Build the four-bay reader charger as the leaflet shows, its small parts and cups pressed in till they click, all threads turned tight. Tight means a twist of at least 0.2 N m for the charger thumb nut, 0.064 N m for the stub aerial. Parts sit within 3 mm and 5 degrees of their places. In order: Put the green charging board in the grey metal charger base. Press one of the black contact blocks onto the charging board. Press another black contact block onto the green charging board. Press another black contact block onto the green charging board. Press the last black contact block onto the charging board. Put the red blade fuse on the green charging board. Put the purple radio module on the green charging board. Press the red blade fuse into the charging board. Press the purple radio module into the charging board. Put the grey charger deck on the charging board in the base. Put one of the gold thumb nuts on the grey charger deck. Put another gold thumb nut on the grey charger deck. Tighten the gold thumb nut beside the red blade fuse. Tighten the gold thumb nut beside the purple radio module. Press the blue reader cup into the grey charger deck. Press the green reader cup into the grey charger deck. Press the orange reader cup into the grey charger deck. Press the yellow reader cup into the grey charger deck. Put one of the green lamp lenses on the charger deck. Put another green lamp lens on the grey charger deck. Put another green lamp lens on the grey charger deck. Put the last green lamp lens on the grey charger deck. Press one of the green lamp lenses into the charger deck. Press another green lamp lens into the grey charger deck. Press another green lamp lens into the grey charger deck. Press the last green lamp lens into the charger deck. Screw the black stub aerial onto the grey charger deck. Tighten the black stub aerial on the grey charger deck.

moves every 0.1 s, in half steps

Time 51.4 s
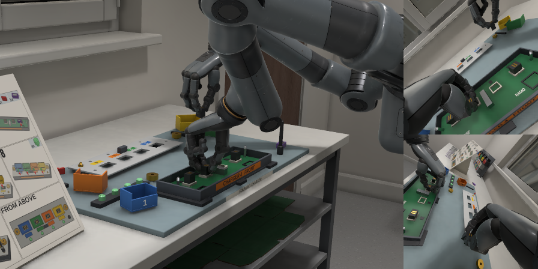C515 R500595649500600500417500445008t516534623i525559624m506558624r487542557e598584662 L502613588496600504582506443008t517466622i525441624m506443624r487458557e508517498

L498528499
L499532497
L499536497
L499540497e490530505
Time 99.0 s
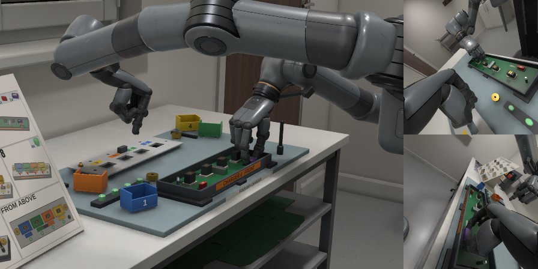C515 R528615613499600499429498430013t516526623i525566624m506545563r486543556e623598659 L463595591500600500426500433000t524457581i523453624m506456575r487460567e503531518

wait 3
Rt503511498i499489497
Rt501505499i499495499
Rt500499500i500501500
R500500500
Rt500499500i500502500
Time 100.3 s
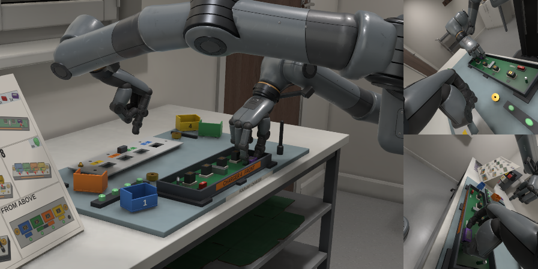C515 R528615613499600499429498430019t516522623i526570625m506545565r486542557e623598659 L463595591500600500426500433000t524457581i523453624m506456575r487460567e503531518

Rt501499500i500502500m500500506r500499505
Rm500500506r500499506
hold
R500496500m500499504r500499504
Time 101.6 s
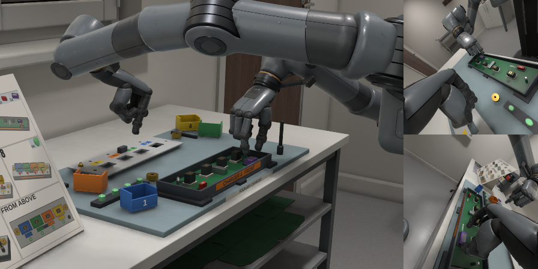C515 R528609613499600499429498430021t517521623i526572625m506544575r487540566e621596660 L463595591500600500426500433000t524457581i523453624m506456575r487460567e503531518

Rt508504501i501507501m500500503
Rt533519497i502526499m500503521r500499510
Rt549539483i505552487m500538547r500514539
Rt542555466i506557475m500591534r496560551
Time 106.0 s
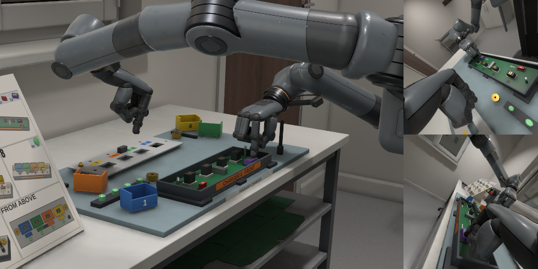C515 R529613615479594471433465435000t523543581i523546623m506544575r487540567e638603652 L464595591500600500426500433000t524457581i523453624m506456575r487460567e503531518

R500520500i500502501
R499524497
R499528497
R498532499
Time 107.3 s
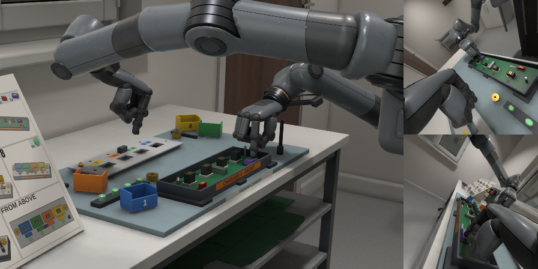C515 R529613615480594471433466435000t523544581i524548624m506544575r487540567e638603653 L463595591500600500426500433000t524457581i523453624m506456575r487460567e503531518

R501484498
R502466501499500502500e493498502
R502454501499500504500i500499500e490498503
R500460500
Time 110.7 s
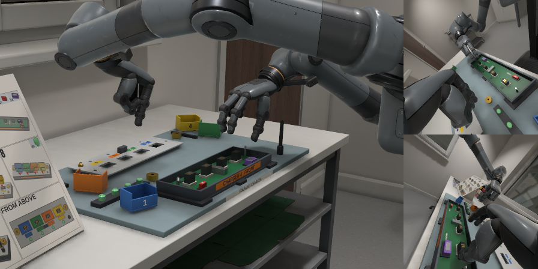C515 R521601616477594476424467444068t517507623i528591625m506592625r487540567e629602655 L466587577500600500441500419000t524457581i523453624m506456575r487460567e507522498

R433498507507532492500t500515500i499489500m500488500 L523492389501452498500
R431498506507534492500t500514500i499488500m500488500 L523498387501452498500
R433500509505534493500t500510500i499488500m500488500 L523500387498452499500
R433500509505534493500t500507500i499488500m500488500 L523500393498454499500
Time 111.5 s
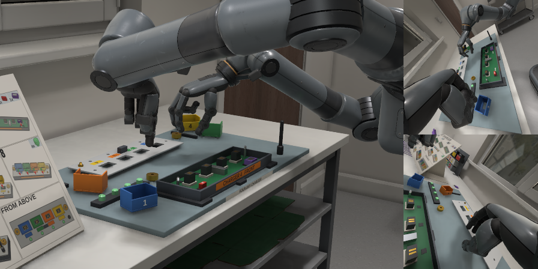C515 R492601621482598494403482487026t517526623i525568625m506568625r487540567e600599649 L474586536500600500499500400000t524457581i523453624m506456575r487460567e535520456

R430502510504534491500t499500500i500499500m500499500r500499500
R430502510502534490500t500504499i500497499m500497499r500500499
R431500508502534490500t500498500i500499500m500499500r500500501 L500500500500500500500
R431500508501534492500t500502500m500499500r500501500
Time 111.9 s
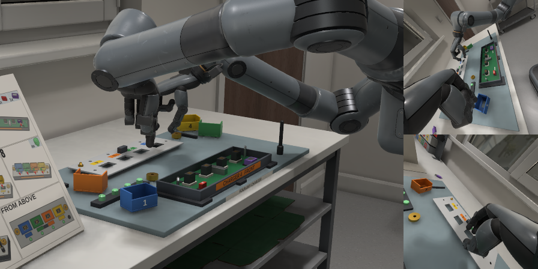C515 R477601623490599499401490512020t517529623i525566624m506566624r487540566e585592643 L474586535500600500499500400000t524457581i523453624m506456575r487460567e536521456

R431502508499534491500t501506499i500498500m500497499r500500498
R431508508499532491500t500498501i500501501m500500501r500500501e436440478 L500500500
R433518507499532491500m500501501r500500501e441430486
R440528512499530491500i500501500e449432483
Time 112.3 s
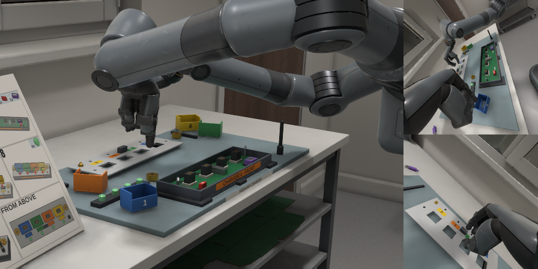C515 R462603625497600500407497536021t517529623i525567625m506566625r487540567e571580637 L474586535500600500499500400000t524457581i523453624m506456575r487460567e536520456

R454532508500522494500m500501500e462450477
R470530506499516497500e476472478 L500500500
R486524503
R495512502
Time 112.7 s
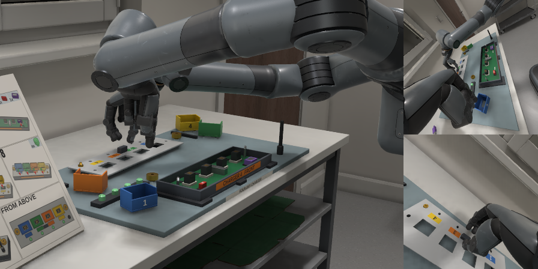C515 R455609626500600500412500548023t517527624i525566624m506566625r487540567e565572633 L474586535500600500499500400000t524457581i523453624m506456575r487460567e536521456

R499506502
R500502500500500500500
hold
hold
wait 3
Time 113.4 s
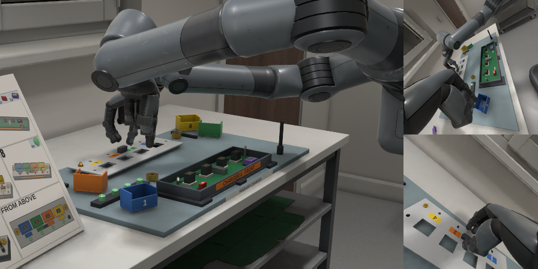C515 R454610627500600500412500548023t517527624i525566624m506567625r487540567e565573632 L474586535500600500499500400000t524457581i523453624m506456575r487460567e536521456

R501504503502502501500
R500508504
R500516504502500501500
R501522503t500504500i500498500m500497500
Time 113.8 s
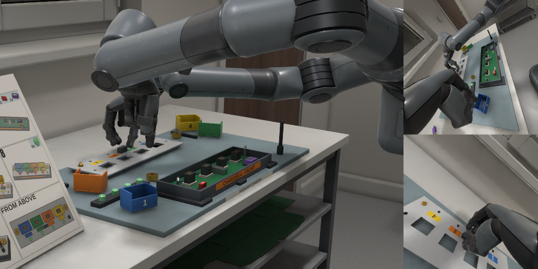C515 R455612628499600501412499548023t517527624i525566624m506566625r487540567e565573632 L474586535500600500499500400000t524457581i523453624m506456575r487460567e536521456

R499520502t500506500i500496500m500495500
R500512500t500506500i500496500m500495500
Rt500505500i500496500m500495500
R500500500t500505500i500496500m500495500
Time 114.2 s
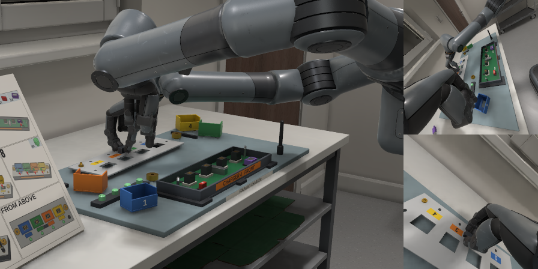C515 R454615628499600501412499548011t517534624i525561625m506561625r487540567e565574632 L474586535500600500499500400000t524457581i523453624m506456575r487460567e536521456

Rt500505500i500495500m500500499
Rt500500499i500495500m500501499
Rt501507498i500498499m500495498
Rt502519493i499492496m500489496r500500498
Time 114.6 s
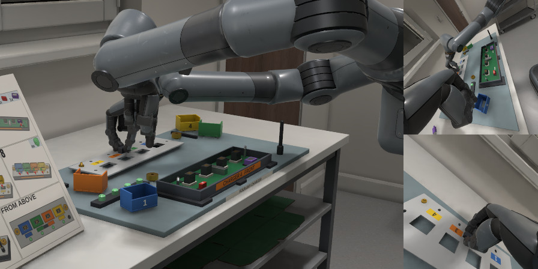C515 R454615628499600501412499548008t517534624i525559625m506559624r487540567e565574632 L474586535500600500499500400000t524457581i523453624m506456575r487460567e536521456

Rt504530487i499488494m500486494r500500497
R500494500t504532485i499486494m500485493r500500497
R503484499t504530486r500500497
R505462498500496500500r500500497
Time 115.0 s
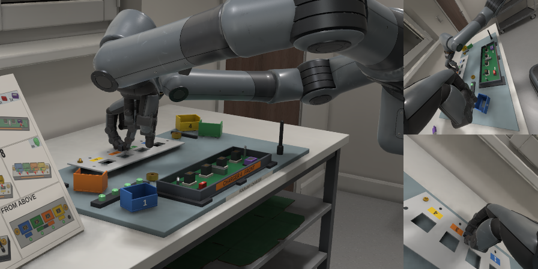C515 R455613627499600501412499548006t517536623i525559624m506558624r487541563e565574632 L474586535500600500499500400000t524457581i523453624m506456575r487460567e536521456

R508446496500488500500r500500497
R519440490500472500500r500500497
R532448484500456500500
R542468479500442500500r500501497
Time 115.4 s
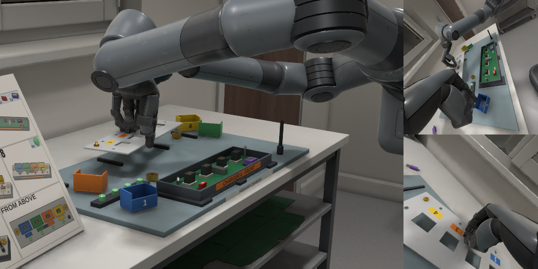C515 R460601625499600501403499524006t517536623i525559624m506558624r487541559e568574639 L474586535500600500499500400000t524457581i523453624m506456575r487460567e536521456

R548486475500432500500e537512550
R549496471500428500500e536508548
R549498471500426500500r500501499
R551500472498426499500
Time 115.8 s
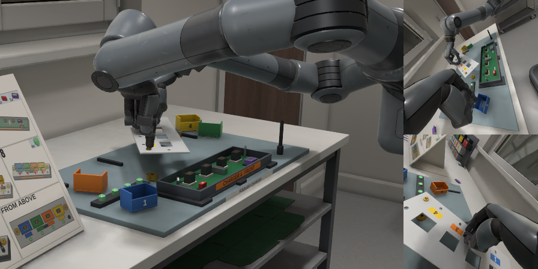C515 R470600619498600501405499470006t517536623i525559624m506558624r487542557e576576648 L474586535500600500499500400000t524457581i523453624m506456575r487460567e536521456

R551500472498426499500
R549500471500428500500
R549498471501426498500
R551500472499426497500
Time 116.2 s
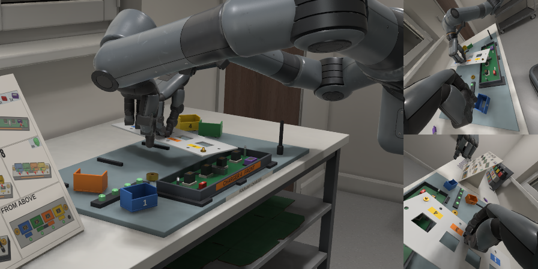C515 R481600612498600501434500424006t517536623i525559624m506558624r486542557e579576652 L474586535500600500499500400000t524457581i523453624m506456575r487460567e536520456

R549498471499426497500
R549500471501426498500
R549500471500426500500
R549500471500428500500
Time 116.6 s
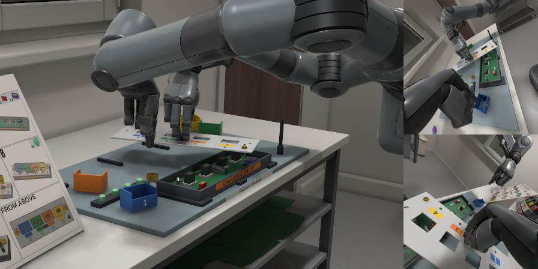C515 R492601606498600500484500401006t517536623i525559624m506558624r486542557e576573651 L474586535500600500499500400000t524457581i523453624m506456575r487460567e536520456

R549498471501426498500
R550500470501426498500
R550500470501426498500
R552500470501426498500e476468489
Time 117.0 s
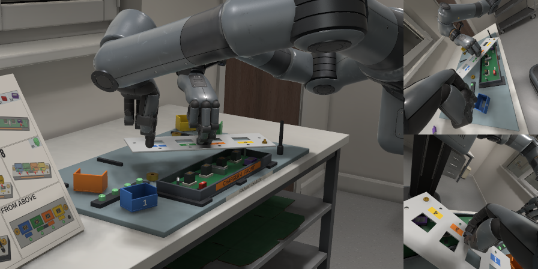C515 R502601600499600500539500408006t517536623i525559624m506558624r486542557e572571647 L474586535500600500499500400000t524457581i523453624m506456575r487460567e536520456

R549500471501428498500e477446500
R548500473501430498500e476436502
R546502475501434498500e478444496
R537510480501448498500e481456493
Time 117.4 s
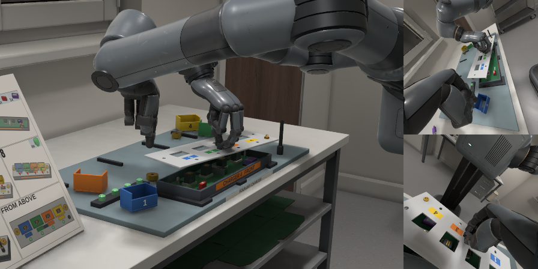C515 R512601594499600500579500438006t517536623i525559624m506558624r486542557e567559647 L474586535500600500499500400000t524457581i523453624m506456575r487460567e536520456

R525516486501464498500e489470494
R513516494500480500500e494480498
R505514498t504529487m500484492e494488498
hold
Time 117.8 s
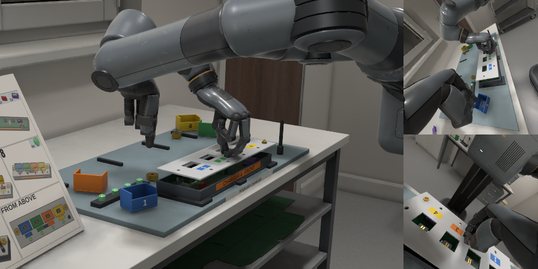C515 R515604592500600500586500449006t517536623i525559624m506558624r486542557e566554647 L474586535500600500499500400000t524457581i523453624m506456575r487460567e536520456

hold
hold
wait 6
R499502502500498500500
R499504502500496500500
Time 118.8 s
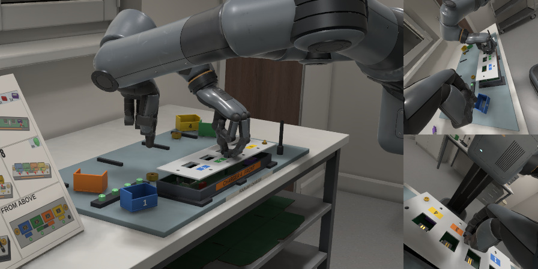C515 R515605593500600500586500449006t517536623i525559624m506558624r486542557e566554647 L474586535500600500499500400000t524457581i523453624m506456575r487460567e536520456

R497506501500494500500
R497506501500494500500e497488497
R497502501
hold
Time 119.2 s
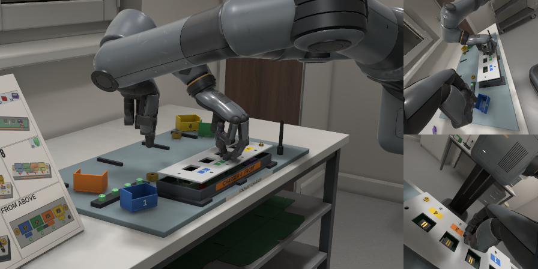C515 R514606593500600499588500452006t517536623i525559624m506558624r486542557e565553646 L474586535500600500499500400000t524457581i523453624m506456575r487460567e536520456

hold
hold
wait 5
R500500500
R500504500
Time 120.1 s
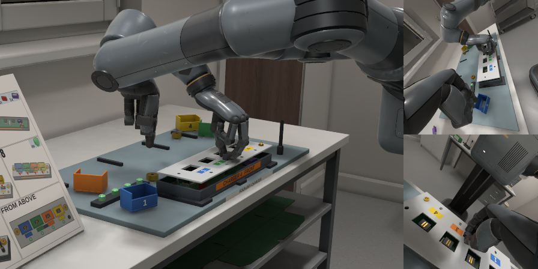C515 R514606593500600499588500452006t517536623i525559624m506558624r486542557e565553646 L474586535500600500499500400000t524457581i523453624m506456575r487460567e536520456

R500508500
R502508501
R502508501
R500508500
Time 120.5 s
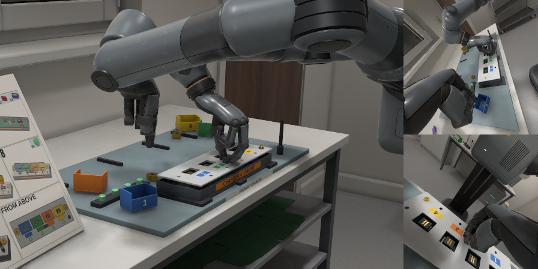C515 R514608593500600500588500452006t517536623i525559624m506558624r486542557e565554645 L474586535500600500499500400000t524457581i523453624m506456575r487460567e536520456

R500506500
R500502500
R498500499
hold
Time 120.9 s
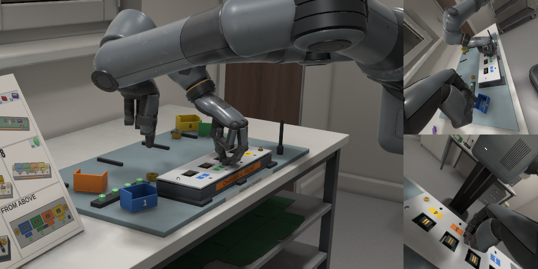C515 R514609593500600499588500452006t517536623i525559624m506558624r486542557e565555645 L474586535500600500499500400000t524457581i523453624m506456575r487460567e536520456

R501500498t505529487i499486495m500484491
R505500498
R504500500
R503498503
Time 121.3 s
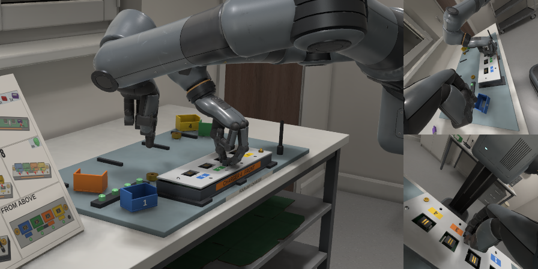C515 R514609593500600500588500452006t517536623i525559624m506558624r486542557e565555645 L474586535500600500499500400000t524457581i523453624m506456575r487460567e536520456

R501498503
R499500502
R497502501
R500504500
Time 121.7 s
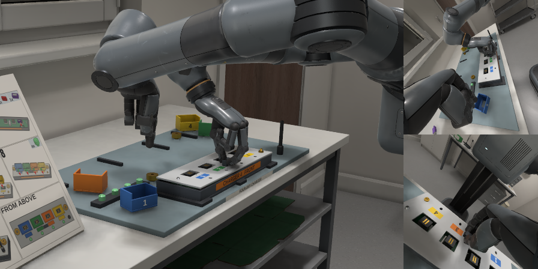C515 R514609593500600500588500452006t517536623i525559624m506558624r486542557e565555645 L474586535500600500499500400000t524457581i523453624m506456575r487460567e536520456

R501506498
R500508500
R500512500
R500516500
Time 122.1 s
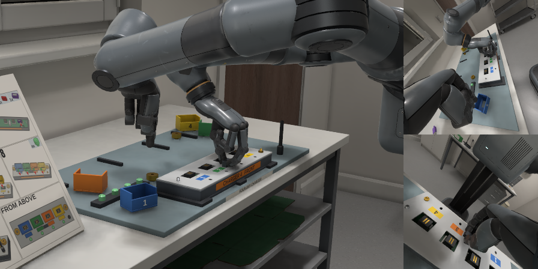C515 R514610593500600500588500452006t517536623i525559624m506558624r486542557e565555645 L474586535500600500499500400000t524457581i523453624m506456575r487460567e536520456

R500498500
R500498500
hold
hold
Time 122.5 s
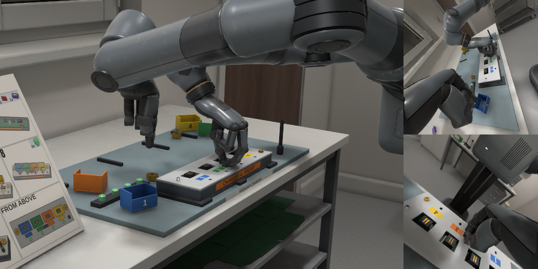C515 R514610593500600500588500452006t517536623i525559624m506558624r486542557e565555645 L474586535500600500499500400000t524457581i523453624m506456575r487460567e536520456

hold
hold
L499498502
L499494508504500501500
L496488522509502505500
